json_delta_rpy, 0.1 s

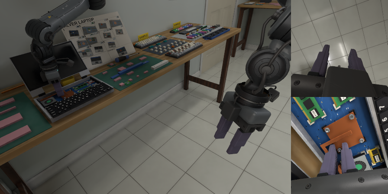R 620 -416 24, 0 0 -100, 54 84 0, 14. L 649 322 77, 19 -18 -97, -70 -72 0, 43. Base. Camera 1021 334 446, -69 -46 -55, -51 86 -8

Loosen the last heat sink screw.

{"right": {"grip": 0.00}}
